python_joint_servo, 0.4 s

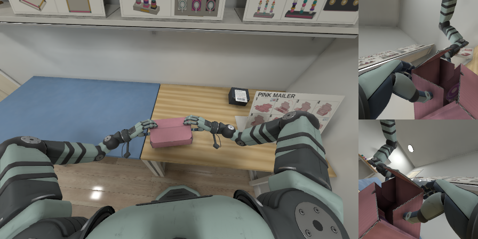R joints 88 44 26 99 -67 -21 -99, 452 -91 134, 30 79 -53, 18 50 85, 55, tips 12 5 104, 18 73 106, 4 73 105, -11 74 102. L joints 87 46 27 99 -65 -23 -99, 451 95 133, 29 -79 -54, -19 50 -84, 50, tips 12 -8 105, 17 -72 105, 4 -69 105, -11 -66 102. Torso joints 772. Base. Head -6 55. Camera 126 -8 674, 57 -6 -82, -10 -99 0
right.servo_j([1.527, 0.776, 0.448, 1.724, -1.175, -0.368, -1.731])
right.gripper.move(0.055)
right.move_thumb(0.012, 0.005, 0.104)
right.move_index(0.018, 0.073, 0.106)
right.move_middle(0.004, 0.073, 0.105)
right.move_ring(-0.011, 0.074, 0.102)
left.servo_j([1.521, 0.809, 0.479, 1.731, -1.132, -0.397, -1.728])
left.gripper.move(0.050)
left.move_thumb(0.012, -0.008, 0.105)
left.move_index(0.017, -0.072, 0.105)
left.move_middle(0.004, -0.069, 0.105)
left.move_ring(-0.011, -0.066, 0.102)
torso.move(0.772)
base.move(0.000, 0.000, 0.000)
head.move(-0.103, 0.961)

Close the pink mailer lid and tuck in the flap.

right.servo_j([1.772, 0.857, 0.394, 1.770, -0.985, -0.373, -1.403])
right.gripper.move(0.056)
right.move_thumb(0.014, 0.005, 0.104)
right.move_index(0.018, 0.074, 0.105)
right.move_ring(-0.010, 0.075, 0.102)
left.servo_j([1.697, 0.869, 0.453, 1.729, -0.981, -0.420, -1.434])
left.gripper.move(0.061)
left.move_thumb(0.013, -0.001, 0.105)
left.move_index(0.017, -0.078, 0.105)
left.move_middle(0.004, -0.077, 0.105)
left.move_ring(-0.011, -0.074, 0.102)
